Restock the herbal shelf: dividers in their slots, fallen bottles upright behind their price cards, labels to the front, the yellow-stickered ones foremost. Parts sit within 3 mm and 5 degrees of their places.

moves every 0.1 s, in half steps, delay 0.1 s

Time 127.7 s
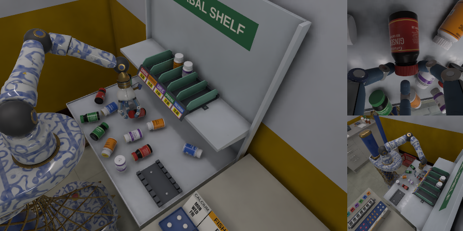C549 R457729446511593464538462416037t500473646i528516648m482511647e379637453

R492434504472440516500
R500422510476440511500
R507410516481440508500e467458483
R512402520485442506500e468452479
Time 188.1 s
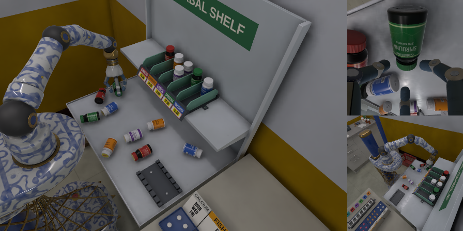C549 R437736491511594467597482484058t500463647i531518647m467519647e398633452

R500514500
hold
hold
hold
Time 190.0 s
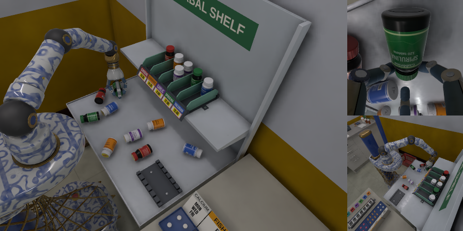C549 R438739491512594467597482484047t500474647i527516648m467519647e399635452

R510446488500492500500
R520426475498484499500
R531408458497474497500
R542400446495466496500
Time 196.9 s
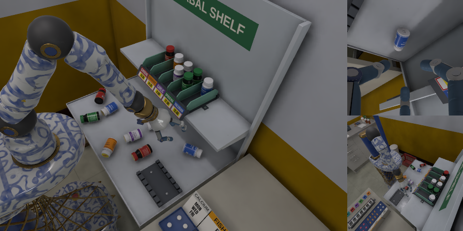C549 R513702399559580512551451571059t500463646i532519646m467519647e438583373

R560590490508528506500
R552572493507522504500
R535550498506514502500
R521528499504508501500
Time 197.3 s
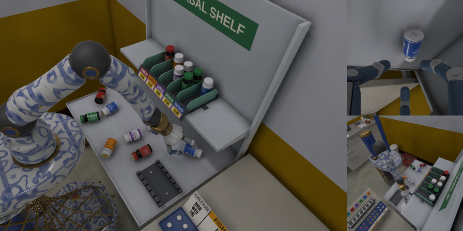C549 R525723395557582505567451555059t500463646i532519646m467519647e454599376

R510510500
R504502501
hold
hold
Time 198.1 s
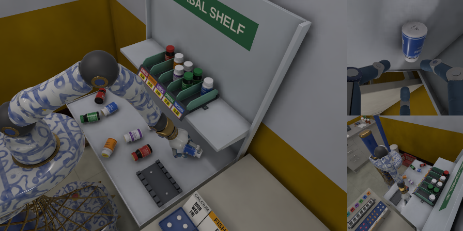C549 R531726394559581505568447551059t500463646i532519646m467519647e458604375

R533496504
R528512510
R520536516497500503500
R515554523498502506500
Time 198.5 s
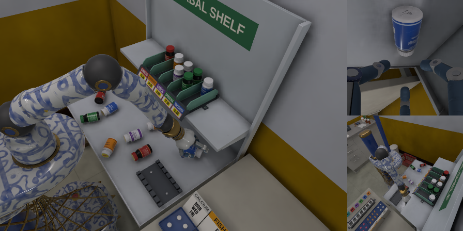C549 R538727395561579505567446551059t500463646i532519646m467519647e459607375

R516558521496502507500
R518550512498502506500
R519530502
R518514497
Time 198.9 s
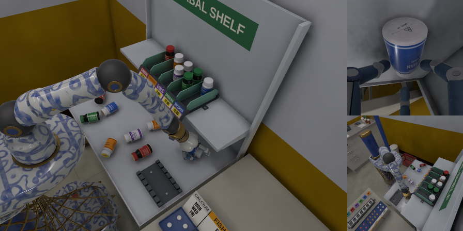C549 R542739398556582503570450551059t500463646i532519646m467519647e463617385

R511504496500500500500
R504500498
hold
hold
Rt500502501i498499501
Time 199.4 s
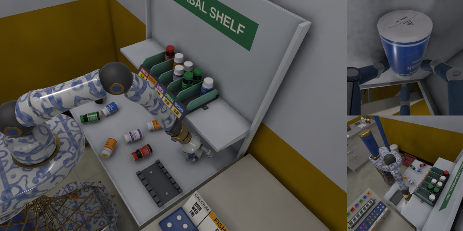C549 R544739398556582503570450551059t500463646i532519646m467519647e464620386

hold
Rt500503501
Rt500504500i497498500
Rt500505500i497498500
Rt500505500i497498500
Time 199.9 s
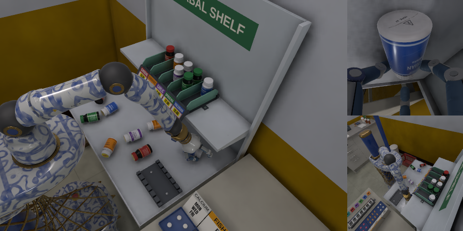C549 R544739398557582503570450551055t500466647i530518647m467519647e464620386

Rt500505500i497498500
Rt500504499i497498500
Rt500504499i497498500
Rt500505498i496497499
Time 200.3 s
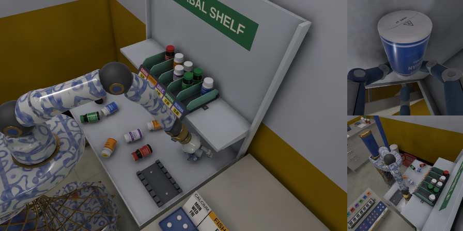C549 R544739398557582503570450551049t500472647i528516648m467519647e464620386

Rt500506498
Rt500506498
R498498499i497496499
R492490494i497495499
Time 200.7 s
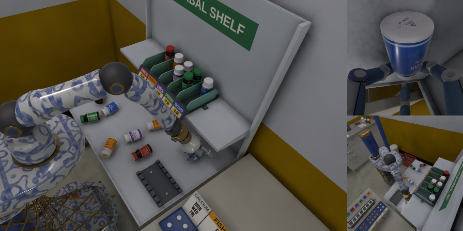C549 R544739398557582503570450551048t500474646i527517648m467519647e464620386

R483480489
R466470485502504504500
R451458484503508505500
R431442483504502508500e464424462
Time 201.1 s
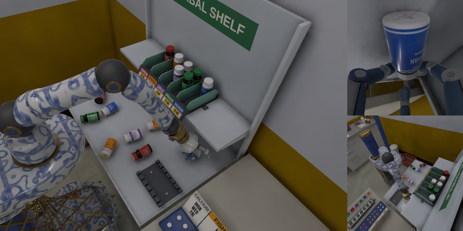C549 R540735396556583503571450549048t500474646i527517648m467519647e463615383

R415424484505492509500e449408448
R414408492504482508500e432402460
R422398501498476506500e418404480
R436390512493470502500
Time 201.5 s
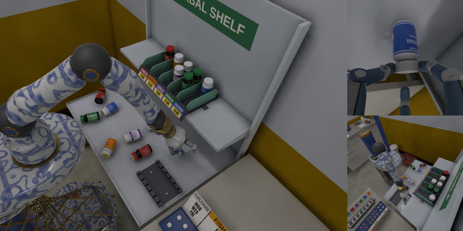C549 R523719393552585508571452551048t500474646i528517648m467519647e451596374

R448384519493466499500
R461382525491462495500
R469380532491458492500
R476382535491452492500
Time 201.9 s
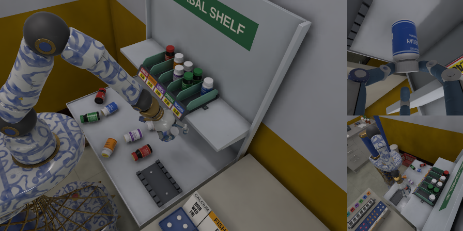C549 R512694397550585516555455570048t500474646i528517648m467519647e430578374

R482388537491448492500
R490396541492442491500
R497400544493436489500
R509412546496432489500
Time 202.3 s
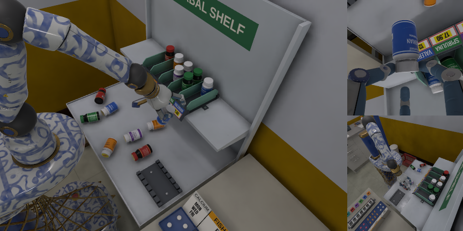C549 R507670406547584529521458588048t500474646i528517648m467519647e414570371

R522426549499428489500
R539442553500426490500e560522490
R552456556502424491500
R562472556503426490500
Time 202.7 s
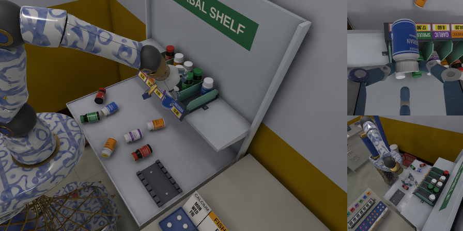C549 R512653417532581548470461587048t500474646i528517648m467518647e418572368

R568486550506430489500
R560496544506442492500
R549504535505456494500
R535508524503474497500
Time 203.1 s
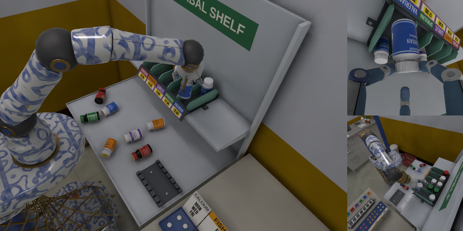C549 R525650429507579561428462558048t500474646i528517648m467518647e443587367

R523508516501490498500
R512504510
R503500503
hold
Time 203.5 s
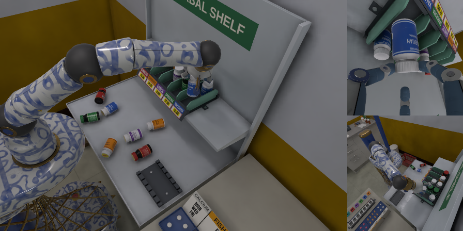C549 R530651433501579562421463548048t500474646i528517648m467518647e452596370

hold
R501504506506502499500
R502512510514502499500
R510526510523504498500
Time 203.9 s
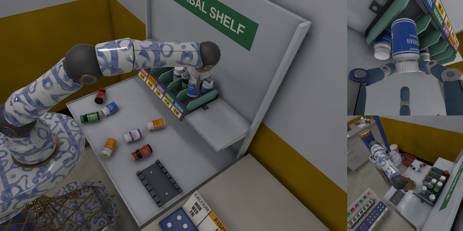C549 R530652433502577563421462548048t500474646i528517648m467518647e452596369

R515536510527506496500
R521542506527506496500
R523546503527504496500
R519542502518502497500
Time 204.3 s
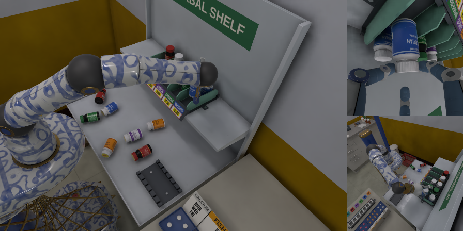C549 R534659436506564576422456544048t500474646i528516648m467518647e455600363

R512534502510502498500
R504524501
R500514500
R500508500
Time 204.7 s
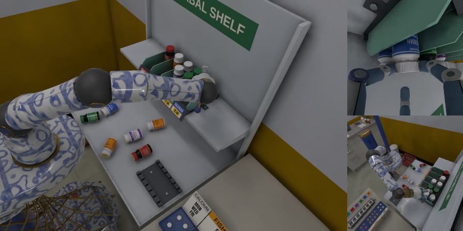C549 R536667436508557582421453540048t500474646i528516648m467518647e458606359

hold
hold
hold
Rt500499500i498498499
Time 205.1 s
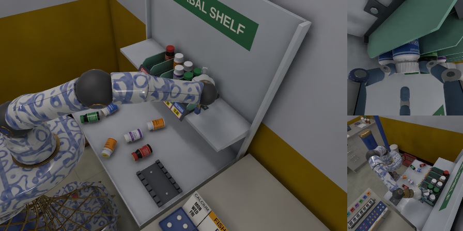C549 R536667436508557582421453540047t500475646i527517648m467518647e458606359

Rt500499500i500499500
Ri501500500m499501500
Rt500499500i502501500m498501500
Rt500498500i503501500m497502500
Rt500497500i503501500m497502500
Rt500491500i504502499m496502500
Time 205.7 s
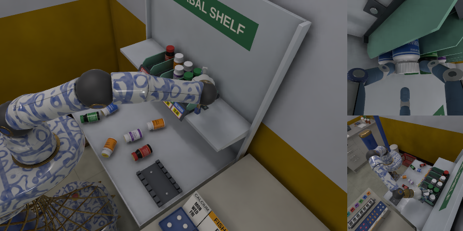C549 R536668436508557582421453540053t500472646i530519648m465520647e458606359

Ri503501499m498501500
Ri501500499m501500500
R498496499t500498500m503499500
R500488497m504498500
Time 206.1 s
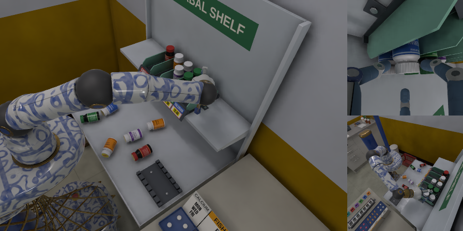C549 R536668436508557582421453540061t500464646i532520647m464521647e459606359

R498478493497500500500i500499500
R483468489488500493500
R463462488476502485500
R434468492467504481500m501499500
